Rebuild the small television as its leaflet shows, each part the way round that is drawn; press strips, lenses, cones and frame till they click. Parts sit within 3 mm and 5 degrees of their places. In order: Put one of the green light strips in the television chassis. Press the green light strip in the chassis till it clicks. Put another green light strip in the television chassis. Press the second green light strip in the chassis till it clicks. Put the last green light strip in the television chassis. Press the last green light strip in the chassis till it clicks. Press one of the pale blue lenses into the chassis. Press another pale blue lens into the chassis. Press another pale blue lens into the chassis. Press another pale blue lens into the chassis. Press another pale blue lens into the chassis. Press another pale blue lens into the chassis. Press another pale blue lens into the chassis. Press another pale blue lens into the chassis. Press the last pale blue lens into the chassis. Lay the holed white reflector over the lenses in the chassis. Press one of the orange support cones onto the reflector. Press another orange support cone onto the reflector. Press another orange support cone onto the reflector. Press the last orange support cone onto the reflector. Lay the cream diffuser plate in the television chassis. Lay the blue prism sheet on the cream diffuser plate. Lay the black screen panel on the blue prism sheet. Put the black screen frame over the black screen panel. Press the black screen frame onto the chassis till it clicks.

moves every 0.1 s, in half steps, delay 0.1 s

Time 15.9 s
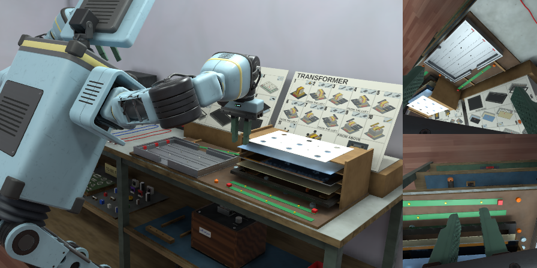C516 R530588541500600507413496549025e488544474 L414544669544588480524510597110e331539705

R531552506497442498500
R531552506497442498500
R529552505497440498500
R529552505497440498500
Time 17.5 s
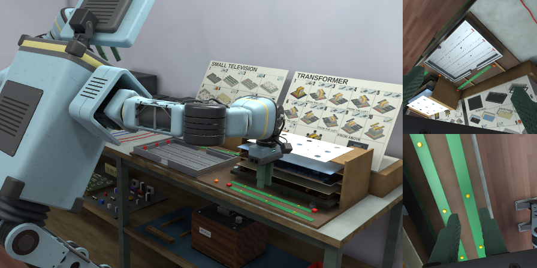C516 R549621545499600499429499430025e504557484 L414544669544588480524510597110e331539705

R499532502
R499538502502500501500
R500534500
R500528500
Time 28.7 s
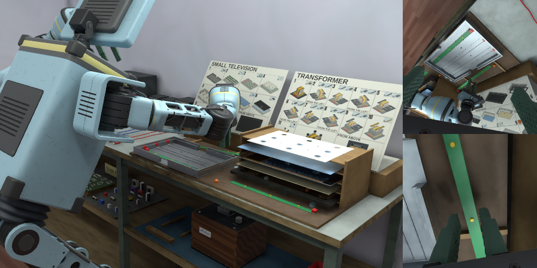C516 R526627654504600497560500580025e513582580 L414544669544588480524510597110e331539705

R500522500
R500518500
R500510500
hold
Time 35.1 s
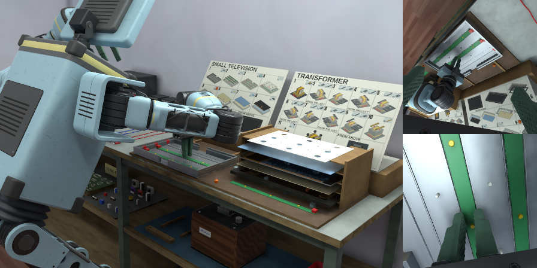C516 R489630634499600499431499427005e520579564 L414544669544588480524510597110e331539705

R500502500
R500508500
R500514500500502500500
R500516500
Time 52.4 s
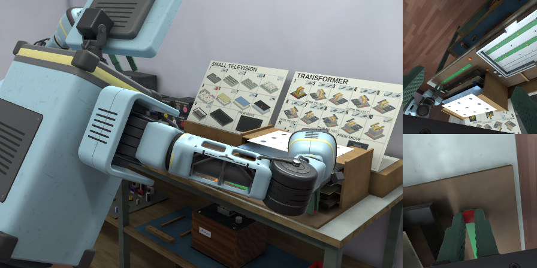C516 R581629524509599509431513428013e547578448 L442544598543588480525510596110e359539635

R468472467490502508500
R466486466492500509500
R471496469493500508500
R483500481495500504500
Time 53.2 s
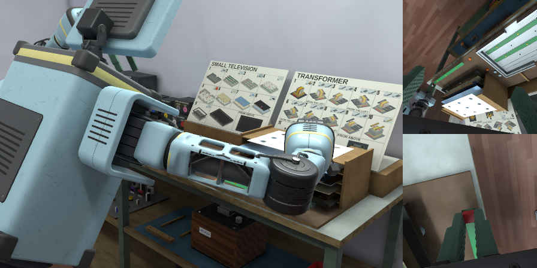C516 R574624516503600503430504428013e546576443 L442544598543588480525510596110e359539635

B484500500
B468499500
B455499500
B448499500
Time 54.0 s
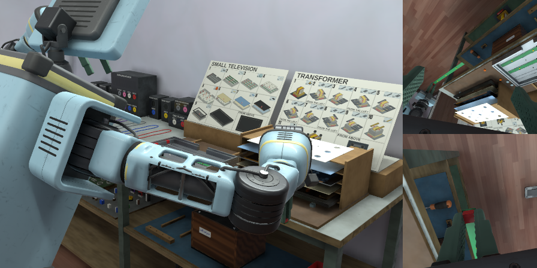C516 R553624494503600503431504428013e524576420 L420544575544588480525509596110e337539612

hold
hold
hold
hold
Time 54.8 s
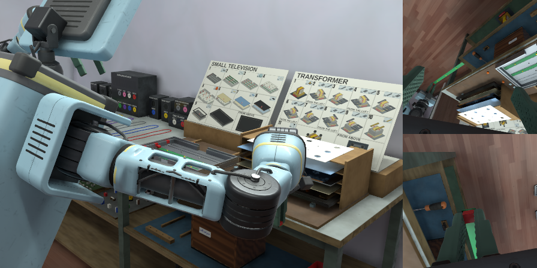C516 R551624493503600503431504428013e523576419 L419544574543588480525510596110e336539612

R481496473500536500500
R477494468500546500500
R477494468502548501500
R477494468501546503500
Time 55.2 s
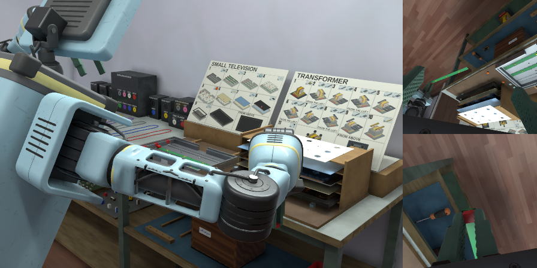C516 R548624488504600502416504445013e522575414 L419544574543588480525510596110e336539612

R476494465499546502500
R476496465499548502500
R478494466500548500500
R477494468500546500500
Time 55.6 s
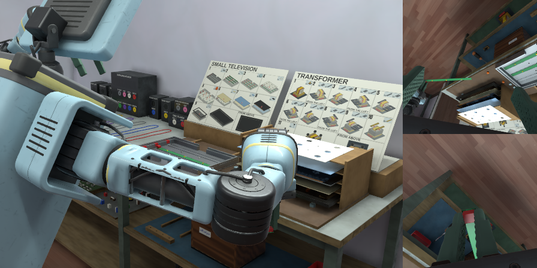C516 R543623481504600500403504478013e519572407 L419544574543588480525510596110e336539612

R477496468500546500500
R479498472502548501500
R483502474502548501500
R488506477499546502500
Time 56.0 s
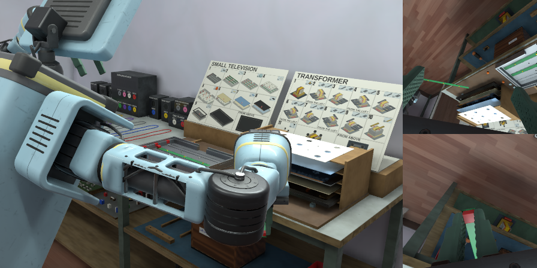C516 R538622474504600499401504514013e515568401 L419544574543588480525510596110e336539612

R490510481499546502500
R495514485500546500500
R498516487500546500500
R501516491500542500500
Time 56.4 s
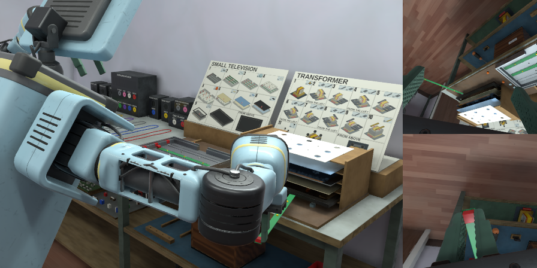C516 R536624470503600497412504547013e513567397 L419544574543588480525510596110e336539612

R501516494500536500500
R502510497500520500500
R501502498501506498500
hold
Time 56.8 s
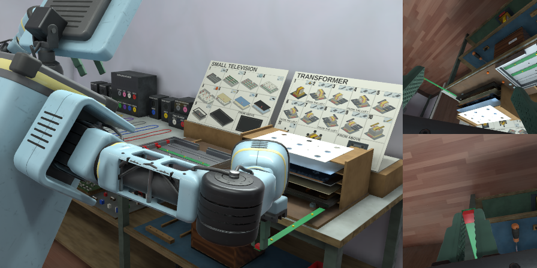C516 R537627468502600496426504568013e513567397 L419544574543588480525510596110e336539612

hold
R501516503
R507530508502500501500
R523524527
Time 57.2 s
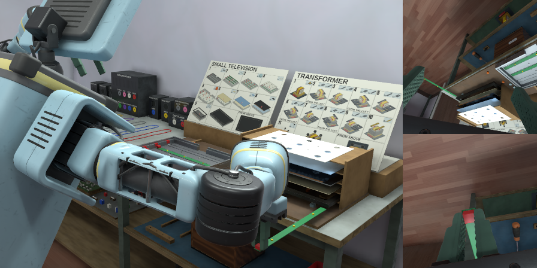C516 R537629469503600496427504568013e513568397 L419544574543588480525510596110e336539612

R544508547e529530549
R556502558e534530564
R560500563
R560500563
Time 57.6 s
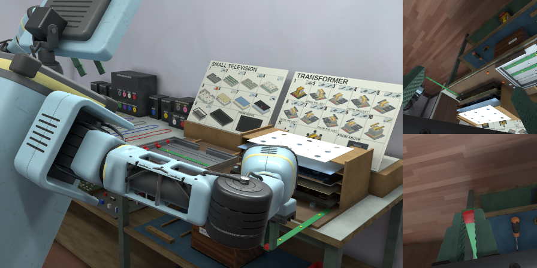C516 R546631479502600497427503568013e520574410 L419544574543588480525509596110e336539612

R560498563
R559500562
R559500562
R560500563
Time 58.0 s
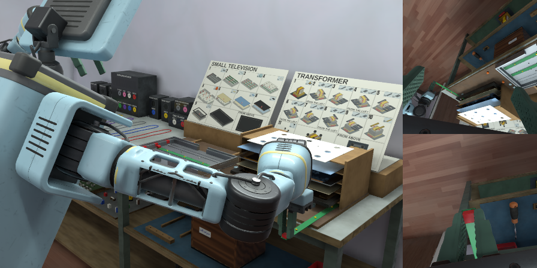C516 R558631491502600497427503568013e524579423 L419544574543588480525509596110e336539612

R560500563
R560500560
R556500558
R546500548
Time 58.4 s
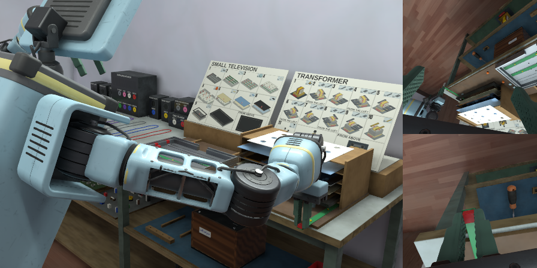C516 R572631506501600497427503568013e527580448 L419544574543588480525509596110e336539612

R534498534499498497500
R521498519499490497500
R511500509501480498500
R507502504500476500500
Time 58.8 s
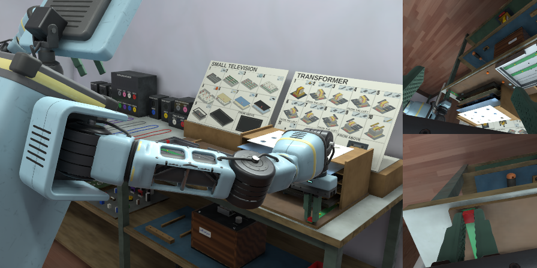C516 R578631513502600497423504564013e526579457 L419544574543588480525510596110e336539612

R506500506500474500500
R509498512500472500500
R513500514500472500500
R514500515501474498500
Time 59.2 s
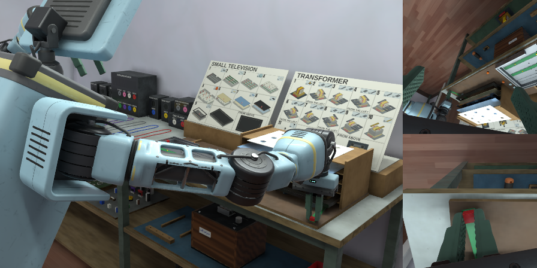C516 R580631515502600498412503547013e526578461 L419544574543588480525510596110e336539612

R514500515501476498500
R511500509500478500500
R504500505500480500500
R502500501501478498500
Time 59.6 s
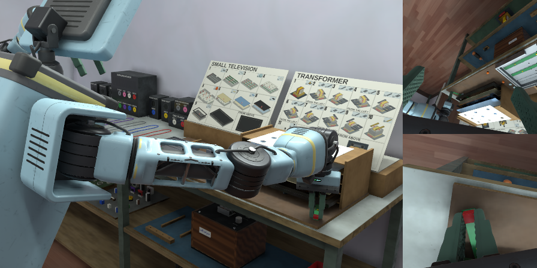C516 R582631517503600498405503532013e525577465 L419544574543588480525510596110e336539612

R500500496500478500500e503494490
R495500474
R490498450500496500500
R484500424
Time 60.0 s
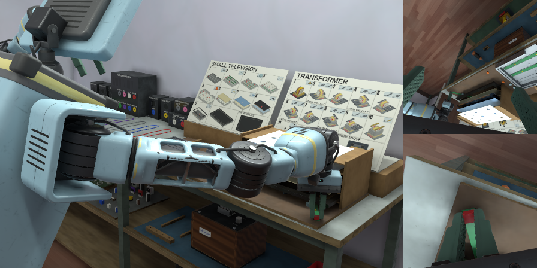C516 R582631516503600499402504519013e526577461 L419544574543588480525510596110e336539612

R481500406502500501500
R481500398
R481500398
R481500398
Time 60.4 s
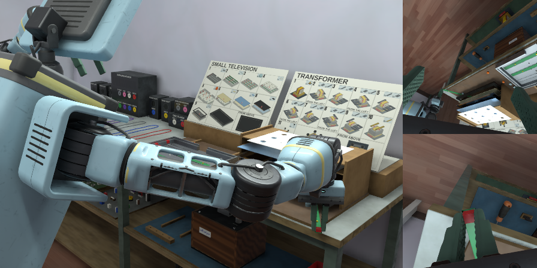C516 R579631496504600499402504519013e527579438 L419544574543588480525510596110e336539612

R479500397e480480403
R479500397e476474407
R480500400e467472409
R481500406
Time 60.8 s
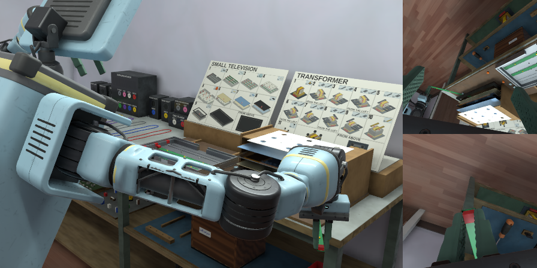C516 R574631474504600499402504519013e522575416 L419544574543588480525510596110e336539612

R484500417
R488500437
R492500458
R496500479
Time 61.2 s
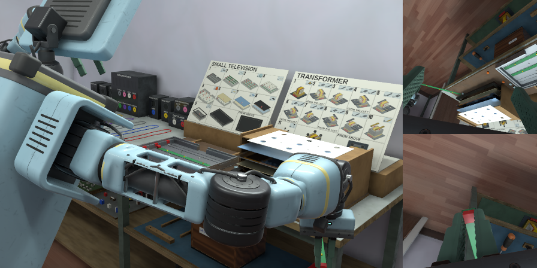C516 R571631456503600499402504519013e516569401 L419544574543588480525510596110e336539612

hold
hold
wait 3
R502500501
hold
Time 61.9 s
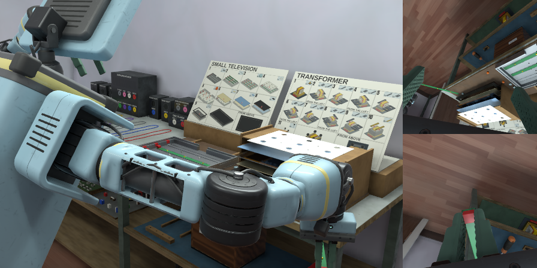C516 R570631454503600499402503519013e514568399 L419544574543588480525510596110e336539612

hold
hold
R485486505500502500500
R467476513500504500500
R437478525500506500500
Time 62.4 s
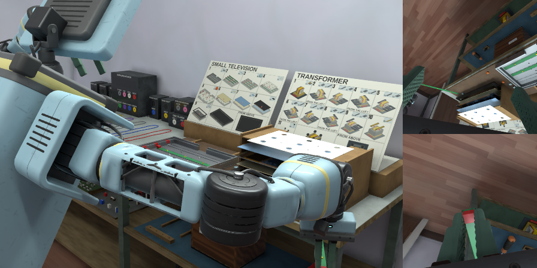C516 R568629455504600499402504520013e514567398 L419544574543588480525510596110e336539612

R405486540500508500500
R387490547499512502500
R382492552501514503500
R383494557501516503500
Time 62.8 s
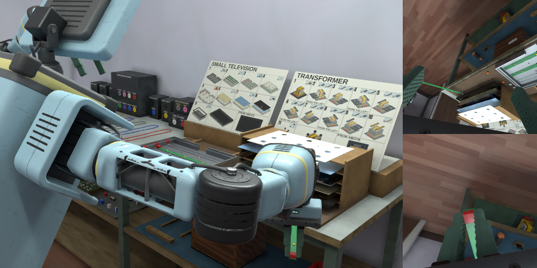C516 R551626462504600498403504526013e512565395 L419544574543588480525510596110e336539612

R385496562502518501500
R387498566502522501500
R390500570501524503500e532534556
R392500574499524502500e540540574
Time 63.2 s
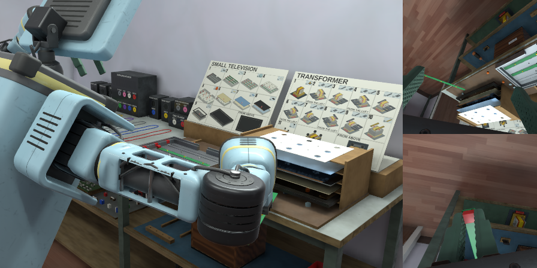C516 R526625474504600498408504539013e514568399 L419544574543588480525510596110e336539612

R396500578500524500500e542546594
R401502583500524500500
R406504589501522503500
R414504596501518503500
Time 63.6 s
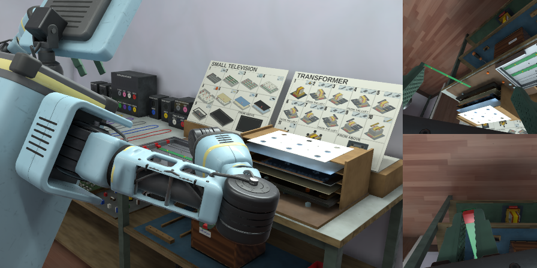C516 R501625493504600497417505556013e524581426 L419544574543588480525510596110e336539612

R420506601500516500500e515522645
R423508604500516500500e507488647
R429506602502514501500e497478637
R437506588502512501500e487482617
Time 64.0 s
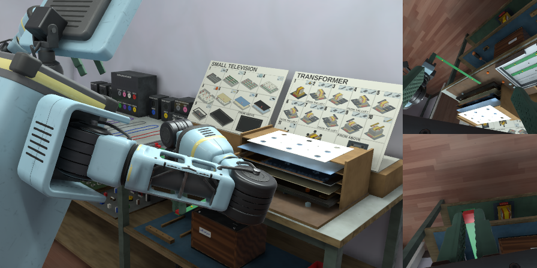C516 R484627515503600496425505566013e526582458 L419544574543588480525510596110e336539612

R451506571502510501500e480494590
R475514550503506499500e483504553
R499520534
R527516537
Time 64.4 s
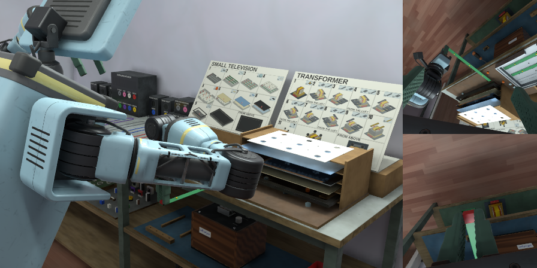C516 R475629528503600496429505570013e523581471 L419544574543588480525510596110e336539612

R551506551
R561500559
R561498561
R561498561
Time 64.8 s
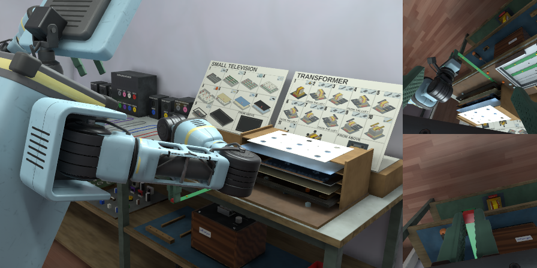C516 R484631538502600496429504570013e522581474 L419544574543588480525510596110e336539612

R562500560
R562500560e490486533
R560500560e488484537
R560498560e483486541
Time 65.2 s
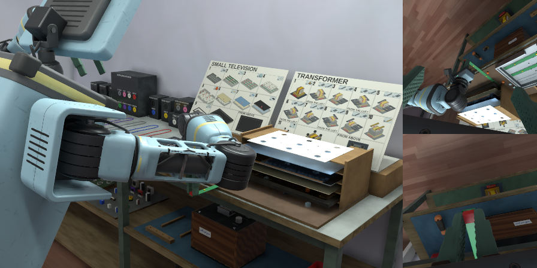C516 R499631553502600496429504570013e519579482 L419544574543588480525510596110e336540612

R557498557e480488542
R547500546
R534500534501502498500
R518500520500512500500
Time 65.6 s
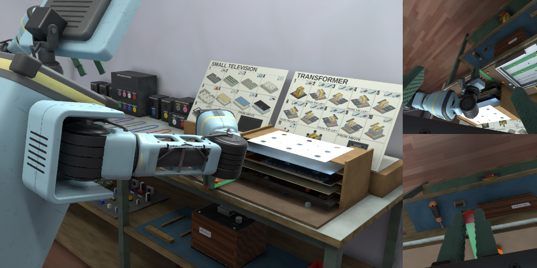C516 R510631564502600496429504570013e515577490 L419544574543588480525510596110e336539612

R510500511500524500500
R508500507500528500500
R509500508501528498500
R512500512501528498500
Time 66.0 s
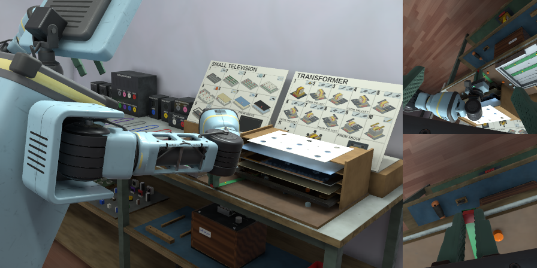C516 R512631567501600496440504580013e513577492 L419544574543588480525510596110e336539612

R514500515500530500500
R518500520500530500500
R523500525500532500500
R527500530501532498500
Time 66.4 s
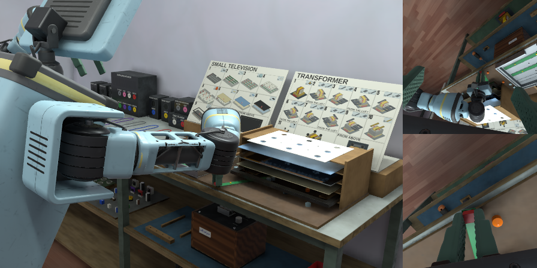C516 R516631570501600495459505591013e511577496 L419544574543588480525510596110e336539612

R530500529501532498500
R521500519501528498500
R512498507500524500500
R507498500500524500500
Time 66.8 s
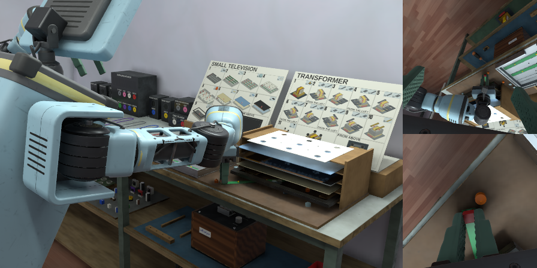C516 R521631576500600495484505599013e505575503 L419544574543588480525510596110e336539612

R506500497500528500500
R505500496500530500500e505496496
R505500496500530500500
R505500496500530500500
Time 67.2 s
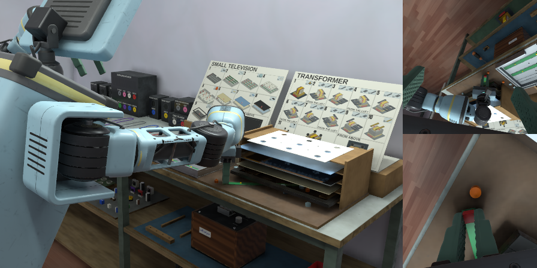C516 R522631575498600495505505600013e505574503 L419544574543588480525510596110e336540612

R503500495500530500500
R503500495500528500500
R505500496500528500500
R505500496500530500500
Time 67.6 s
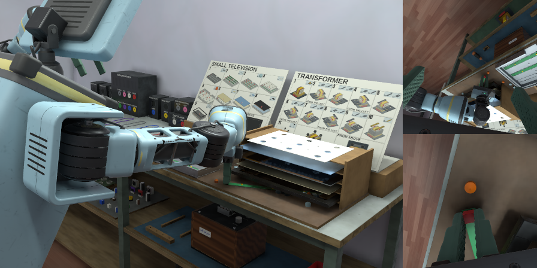C516 R523631574497600495527506596013e506575502 L419544574543588480525510596110e336540612

R505500496500530500500
R506500494500530500500
R506500494500530500500
R505500496500528500500
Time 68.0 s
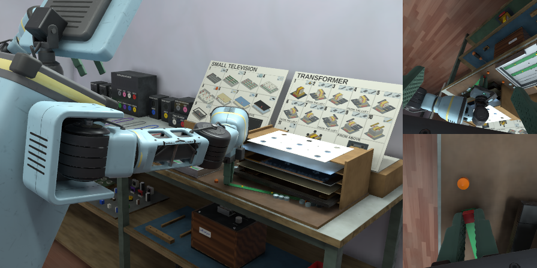C516 R524631573496600496545506589013e506576501 L419544574543588480525510596110e336540612

R504500498498526499500
R502500497498520499500
R501500498500514500500
R501500498500508500500
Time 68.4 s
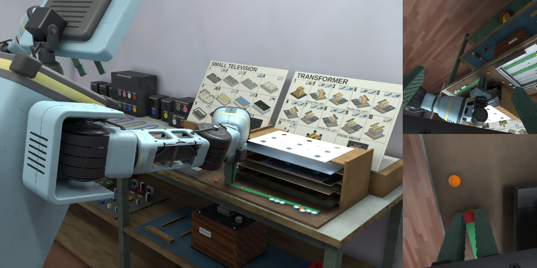C516 R525631572496600496562506578013e507576500 L419544574543588480525510596110e336540612

hold
hold
R502488501
R503478502e501480503
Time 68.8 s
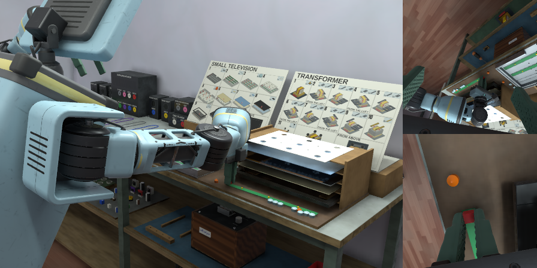C516 R525631572496600496564506576013e507576500 L419544574543588480525510596110e336540612

R502476504
R502480504
R501490503
R502496501
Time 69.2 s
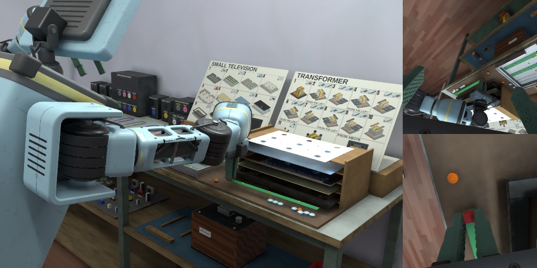C516 R526626573496600496564506576013e507573501 L419544574543588480525510596110e336539612

hold
hold
R477494500501502498500
R450490503
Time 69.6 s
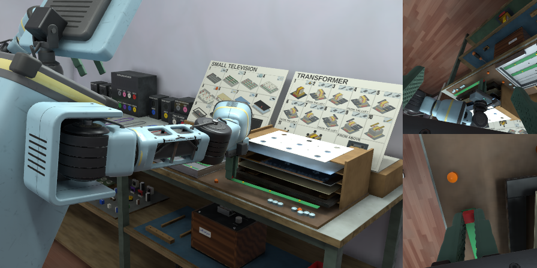C516 R526626573496600496565506576013e507573501 L419544574543588480525510596110e336539612

R421486505500502500500
R400482504499504502500
R389480504499504502500
R389480504500504500500e492502509
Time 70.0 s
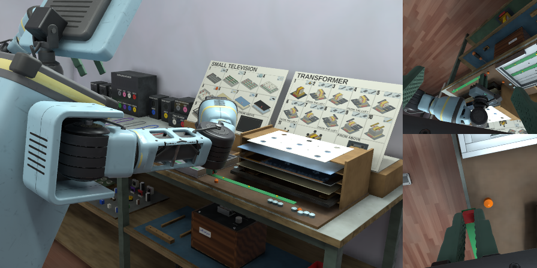C516 R504622574496600496567505574013e508575499 L419544574543588480525510596110e336539612

R400482504500504500500
R417484503499504502500
R439488501
R460494502
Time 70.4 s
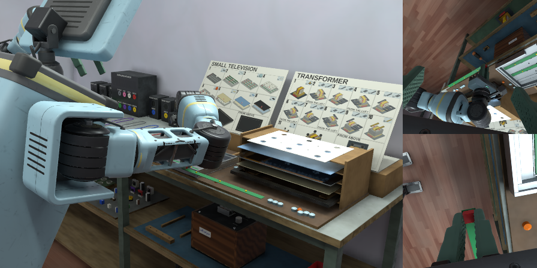C516 R486618574496600496569505573013e506576502 L419544574543588480525510596110e336540612

R481498501
hold
R500500500
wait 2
B502502500
